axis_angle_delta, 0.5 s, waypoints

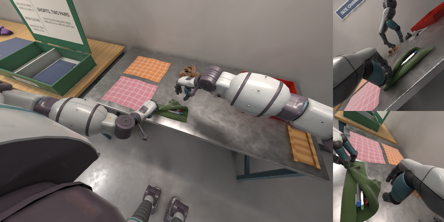R 635 137 104, 2 6 -100, 52 85 6, 39, tips 21 28 153, 30 88 155, 6 88 154. L 487 260 54, 49 5 -87, -87 15 -47, 0, tips 21 -56 150, 32 -64 153, 6 -65 153. Base. Head 24 57. Camera 156 28 670, 49 22 -84, 41 -91 0

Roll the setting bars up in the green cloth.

right position: -0.1 2.7 -1.8; rotation: -0.05 0.03 -1.00 20.7; gripper: 4.0; thumb: 0.0 0.0 0.0; index: 0.0 0.0 0.0; middle: 0.0 0.0 0.0
left position: 0.0 0.0 0.0; thumb: 0.4 -2.2 -1.1; index: -0.3 1.6 -0.8; middle: 0.1 0.7 -0.3
base: 0.0 0.0 0.0
head: -0.1 0.0
